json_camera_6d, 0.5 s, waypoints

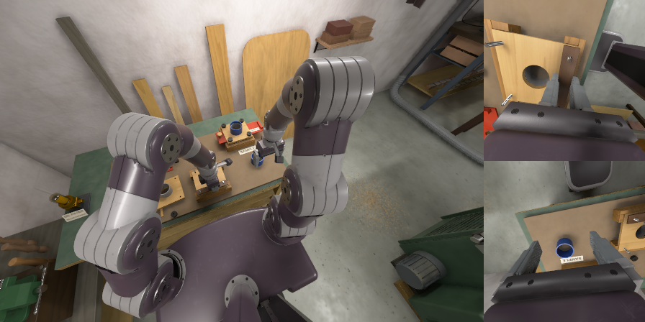R 107 -5 692, 0 54 84, -93 31 -20, 94. L -127 113 738, 0 54 84, 37 78 -50, 25. Base. Camera 1612, 0 -54 -84
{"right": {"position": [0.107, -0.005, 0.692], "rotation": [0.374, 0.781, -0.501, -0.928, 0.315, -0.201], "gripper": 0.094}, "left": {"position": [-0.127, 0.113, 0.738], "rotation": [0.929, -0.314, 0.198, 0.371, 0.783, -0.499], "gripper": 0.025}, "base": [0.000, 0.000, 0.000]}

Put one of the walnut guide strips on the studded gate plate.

{"right": {"position": [0.107, -0.005, 0.692], "rotation": [0.374, 0.781, -0.501, -0.928, 0.315, -0.201], "gripper": 0.094}, "left": {"position": [-0.127, 0.120, 0.749], "rotation": [0.929, -0.314, 0.197, 0.371, 0.783, -0.499], "gripper": 0.000}, "base": [0.000, 0.000, 0.000]}
